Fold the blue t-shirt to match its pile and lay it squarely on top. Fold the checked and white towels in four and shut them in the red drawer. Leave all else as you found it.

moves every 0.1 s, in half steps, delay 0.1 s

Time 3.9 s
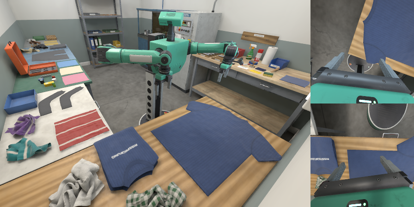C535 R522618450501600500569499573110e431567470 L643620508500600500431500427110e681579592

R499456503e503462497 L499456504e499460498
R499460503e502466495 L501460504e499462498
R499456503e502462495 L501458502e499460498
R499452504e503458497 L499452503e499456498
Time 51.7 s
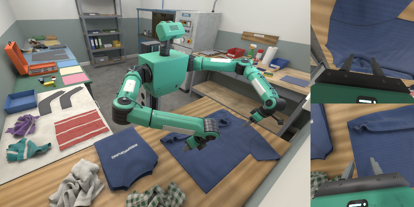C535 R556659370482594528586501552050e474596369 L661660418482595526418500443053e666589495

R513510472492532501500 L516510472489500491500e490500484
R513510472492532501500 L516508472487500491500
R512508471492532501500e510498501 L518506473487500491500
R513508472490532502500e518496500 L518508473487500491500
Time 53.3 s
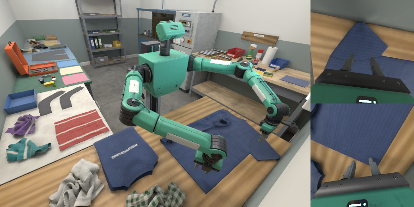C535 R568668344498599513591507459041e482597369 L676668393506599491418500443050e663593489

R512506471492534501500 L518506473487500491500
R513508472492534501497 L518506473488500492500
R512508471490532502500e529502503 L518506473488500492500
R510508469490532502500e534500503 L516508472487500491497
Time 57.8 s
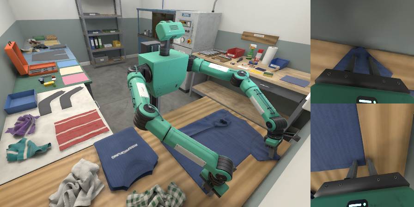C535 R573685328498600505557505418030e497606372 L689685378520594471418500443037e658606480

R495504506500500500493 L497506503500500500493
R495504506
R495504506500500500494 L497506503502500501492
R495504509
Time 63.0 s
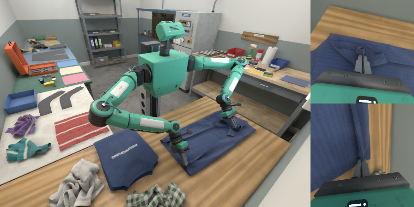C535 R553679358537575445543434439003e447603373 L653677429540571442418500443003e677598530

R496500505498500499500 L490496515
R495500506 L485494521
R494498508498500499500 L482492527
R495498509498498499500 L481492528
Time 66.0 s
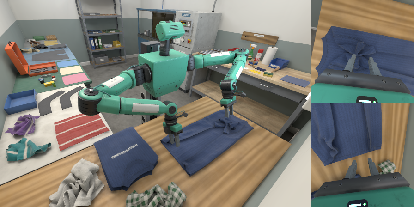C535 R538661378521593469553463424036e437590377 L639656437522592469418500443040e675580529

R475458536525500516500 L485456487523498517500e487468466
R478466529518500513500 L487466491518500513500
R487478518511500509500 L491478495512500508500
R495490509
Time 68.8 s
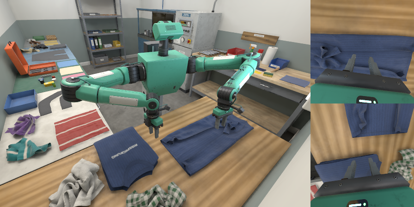C535 R509655388507599489565487425040e412586395 L607651401508598485410501457040e663574478

R512512511501468503500 L461516463500498500500
R511512509502468501500 L461516463500496500500
R513512510502468501500 L463514463
R512512511502468501500e514500492 L462514465498496499500
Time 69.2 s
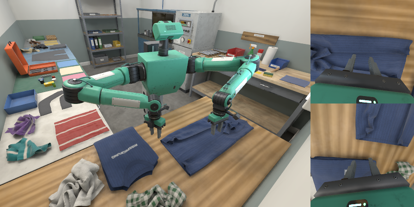C535 R511658389508599491580488442040e415587393 L599655393509599486411502455040e656575467

R512512511501468503500 L460514464498496499500
R512510511499468502500 L461516463501496498500
R512512511499466502500 L461516463e455510454
R512512511502466501500 L462516465500496500500
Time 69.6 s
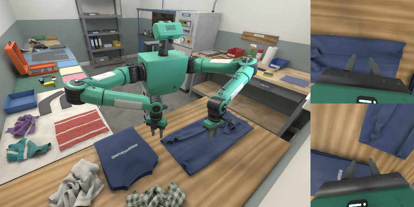C535 R514661391509599493592489462040e417588392 L590658385510599487412503452040e648577457

R512512511502468501500 L462514465498496499500
R512510511501468503500 L462514465
R512510511501468503500 L461514463500498500500
R513512510501468503500 L461514463500496500500
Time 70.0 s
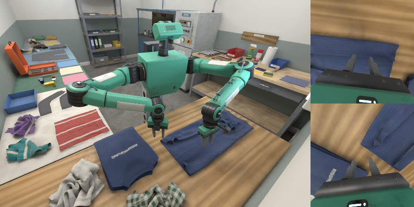C535 R516663393508600496598491485040e420589390 L582661377511599487413503450040e639580449

R511512509500468500500e516500493 L462514465498496499500
R510512510500468500500 L462514465498496499500e451514468
R512510511501468503500 L463514463
R512512511501468503503 L461514463500496500500
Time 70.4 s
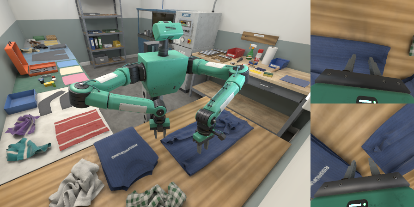C535 R518666394508600499599492508040e423589389 L574665369512598487415504448040e629583442

R513512510501468503500 L462516465
R512512511502468501500 L462516465499496497500
R512510511500468500500 L462514465
R512512511499468502500 L461514463500496500500
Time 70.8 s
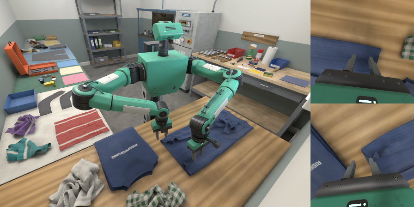C535 R521669396507600501595493531043e427591387 L566669361514598488416505446040e619588436

R510512510501468503500 L463512463500496500500e437524477
R511512509501468503500 L464514466e435524477
R510508508500474500500 L470510472498498499500
R507506508500482500500 L478508481
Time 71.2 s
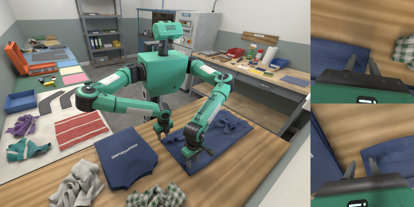C535 R523672397505600503585494552043e431592385 L558672353514598489417506444040e606592431

R505502507500490500500 L489502491
hold
hold
hold
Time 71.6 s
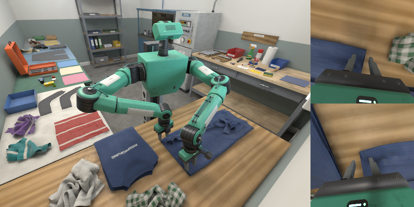C535 R523673398505600503582494557043e433592384 L556673351514598489418506443040e601595430

hold
hold
L503498502
hold
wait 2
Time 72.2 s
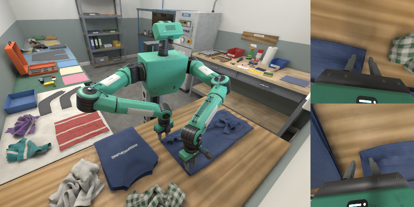C535 R523673398505600503582494557043e433592384 L557673351514598489418505443040e601595430

R501506503 L502506501
R502518505 L501518498503498499500
R502532508501500498500 L502532497505498498500
R504540509504500497500e509520496 L502540497505500498500
R502536508 L505534496504500500500
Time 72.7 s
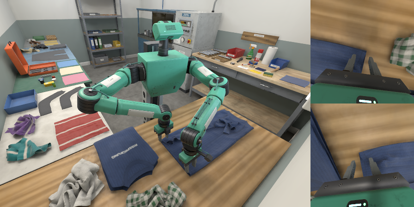C535 R524676399505600503582494557043e433594384 L557677350515598491418507443040e599598429

R502526508501500498500 L503524499
L502510501
R501504503
hold
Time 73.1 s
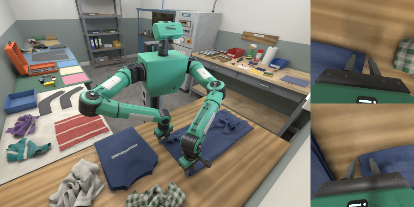C535 R524683400506600505582492557043e434597384 L557682349515599493418508443040e597603429

R501498503
hold
hold
R503500504 L503502502501500498500
R503502504501500498500 L503506502
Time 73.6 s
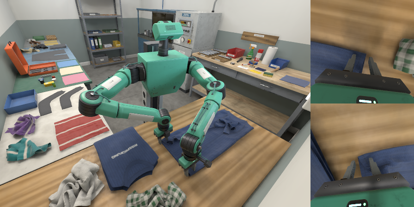C535 R524683400507600505582492557043e434597384 L557682349515599493418508443040e597603429

R503504504 L501508503
R501504503 L501504503
R501504503 L501504503
R501504503 L503504502
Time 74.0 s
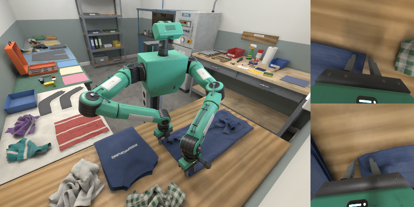C535 R524684400508600505582491557043e434598384 L557684349516599494418509443040e596604429

R501504503 L503504502
R501504503 L503504504
R501504503 L501504503
R501504503 L501506503
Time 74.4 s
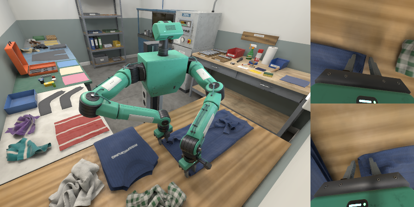C535 R524685400507600505582491557043e434599383 L558685348516599494418509443040e596605429

hold
hold
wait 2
R503502504500500500492 L503506504500500500495
R504502505 L504506505
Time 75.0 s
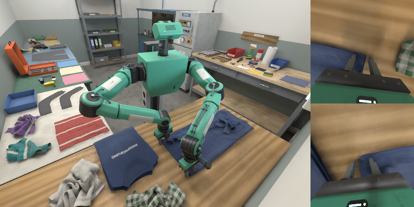C535 R524685400508600505582491557043e434599383 L558685348515599493418509443040e596605429

R506502506499500502492 L508504507500500500492
R506502506 L510504508
R506502506500500500492 L510504508500500500492
R506502506500500500500 L507504508
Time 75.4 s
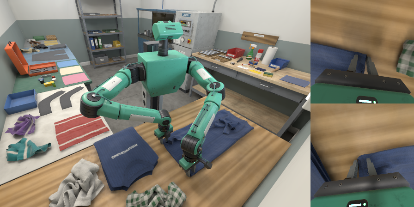C535 R525685401507600505582491557021e435599383 L559685349515599493418509443021e597605429

R506502506500500500493 L505504507500500500493
R508502507 L507504508
R506504506499500502495 L506504506502500501495
R506504506 L508504507
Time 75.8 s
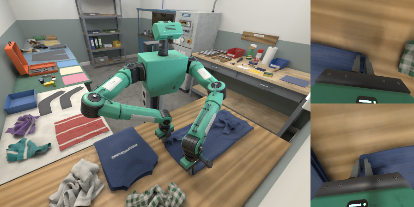C535 R527685402508600505582491557010e436599383 L560685350516599493418509443010e599604429

R506504506500500500495 L507504508500500500495
R508502507 L507504508500500500495
L506504506
hold
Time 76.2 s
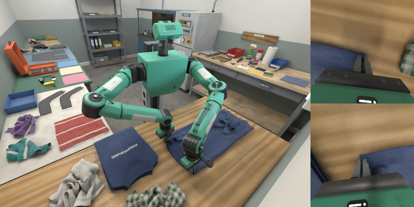C535 R528685402508600505582491557005e437599382 L561685351515599494418509443007e600604429

hold
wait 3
R507492508498500503500 L510492508496500503500
R516478513496498507500 L516478513493500505500
R528460520492498510500 L528462520492500507500
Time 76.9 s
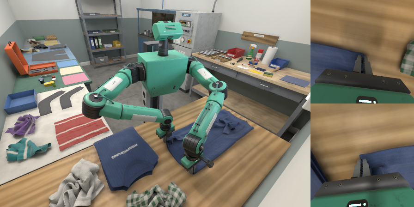C535 R528684402507600505582491556005e439599382 L561685351515599493418508443007e602603430

R537448525492500510490 L534450526490500506500
R541446530493500505500 L541444530490500506500
R543448531494500503500 L542448532491500504500e567460528
R543450531494500503500 L544452531493500505500e563460531
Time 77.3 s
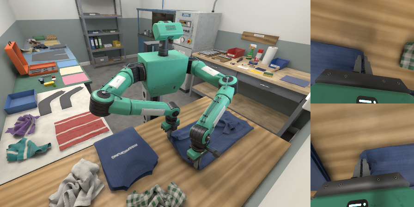C535 R534675407501600500582499557004e449593380 L568676355511598486418501443006e616596434

R544452531494500503500 L544452531494500503500
R544452531494500503500 L546452532493500505500
R544452531494500503500e564464504 L546452532491500504500
R545452530494500503500 L546450532491498504500
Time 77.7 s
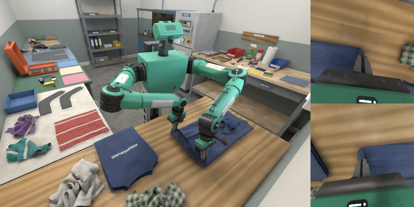C535 R543665413499600496582503557004e462587379 L576666361508598480418495443006e629587441

R547452531494500503500 L544450531494498503500
R544452531494500503500 L543452530494500503500
R543452530493500505500 L543452530492500502500e550476546
R544452531494500503500 L544452531491500504500e549478548
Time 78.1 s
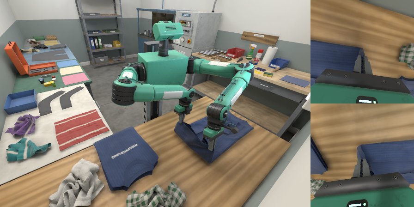C535 R553656419497600491582508557004e475579381 L586656368505597475418490443006e641582450

R546454532494500503500 L546454532493500505500e551480553
R546456532494500503500 L546456532493498505500
R546456532494498503500 L546456532491498504500
R546456532494498503500 L546456532491498504500
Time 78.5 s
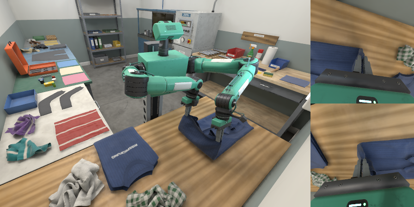C535 R562646425494599487581513557004e489572385 L595646374502595469419483444006e652577461

R546456532494500503500 L546456532490500506500
R546456532494500503500 L546454532490500506500
R544456531494500503500 L546456532493498505500e538492563
R544456531495500504500 L544456531493498505500e533492560
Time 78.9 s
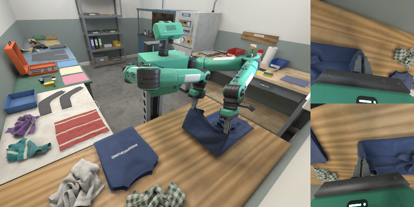C535 R572637432491598482581517556004e501567391 L606638381499592462420476445006e662576475

R544456531494500503500 L544454531491498504500e532496561
R544458531495498502500 L544456531491498504500e531502563
R544456531494498503500e547474542 L544454531490498506500e528504561
R544456531494500503500e548474545 L544456531490500506500e527506563
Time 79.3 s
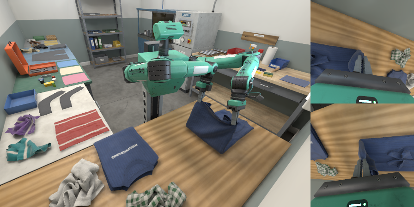C535 R582629438489597478580522556004e512561399 L615629387496590456422470445006e669574488

R543456530494500503500 L543456530491500504500
R534466526 L536464527494500503500
R524474518497500501500 L524472518496498503490
R511486509497500501500 L510486508
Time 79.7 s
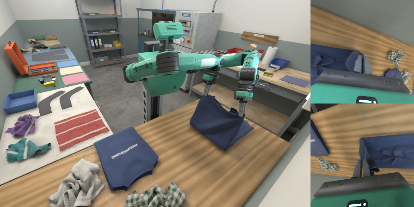C535 R591620445487596475579526555004e521557408 L625620394493586450423463447006e674575501

R500494504 L501494503
hold
hold
hold
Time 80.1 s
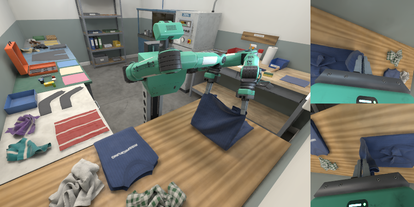C535 R593619446486595474579527555004e523556410 L626619394493586450424463447005e674576503

hold
hold
hold
R494498499 L493498501
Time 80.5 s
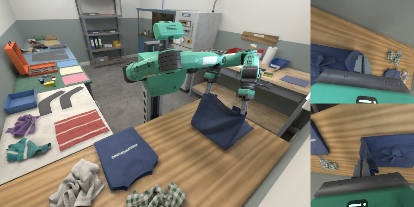C535 R593619446486595474579527555004e523556410 L626619395493586450424463447005e674576503

hold
hold
hold
hold
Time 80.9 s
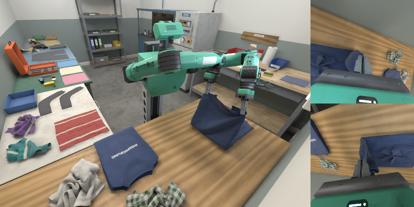C535 R593619445486596474579527555004e523556410 L626619394493586450424463447005e674575503

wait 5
L496498500
R496498500
R495498497 L494496499 B499501500
R495498497 L493496496 B499502500
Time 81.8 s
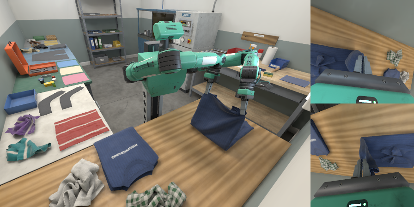C535 R593619445486595474579527555004e522556410 L626619394493586450424463447005e674575502

R495498497 L493498496 B499503500
R493498496 L493498496 B499503501
R490500492 L492498493 B498504501
R488500493 L489498491498502499500 B497505501
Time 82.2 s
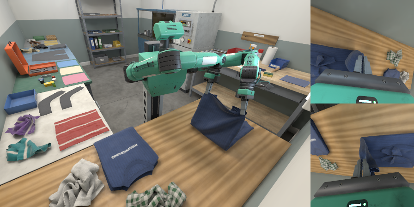C535 R593619445486596474579527555004e522556410 L626619394493586450424463446005e674575502

R488498493 L486498492 B497505501
R489496491 L486498492 B497505501
R486498488 L485496489 B497506502
R485498485500502500500 L483498486 B496507502
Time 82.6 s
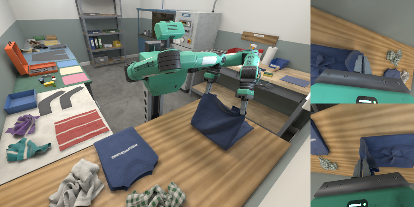C535 R593619445486595474579527555004e522556410 L626619394493586449424463447005e675575502

R485498487 L485498487 B496508502
R485498487 L483498486 B496509501
R483498486 L482496483499502502500 B496509502
R482498483 L481498480e489494475 B495509502
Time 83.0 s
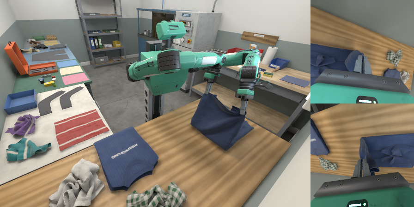C535 R593619445486596474579526555004e522556410 L626619394493586449424463447005e676574502

R480498482 L479498481 B495510502
R479498481500502500500 L476496482 B494511502
R479500481 L479496481 B494511502
R480500479 L478498478 B494511503
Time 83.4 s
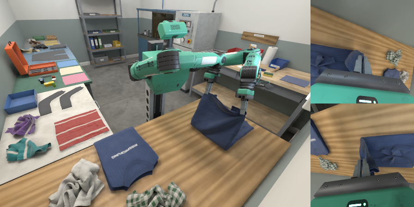C535 R593619445486596474579526555004e522556411 L626619394493586449424462447005e677573502

R477498480 L476498477500502500500 B494512503
R476498477 L475498476 B494513503
R476498477500502500500 L475498476 B493513502
R475498476e473498487 L473496475 B493513502
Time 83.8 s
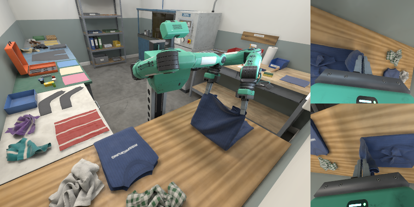C535 R593619446487596474579526556004e521556412 L626619395492586449424462447005e678572501

R473498475 L471498474498502499500 B493513503
R473496475 L471496474 B493514503
R474498473499502502500 L472500472e476492465 B492515503
R474498473 L472498472e475492464 B492515503
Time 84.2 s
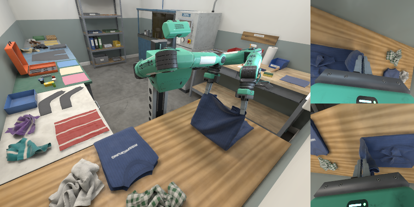C535 R593619446487596474579526556004e520556414 L626619394493586449424462447005e679572501

R473498475 L471496474500502500500 B492515504
R473498472 L470498473 B492515504
R471500471500502500500 L469498470 B492515503
R471498471 L469498470 B492516503
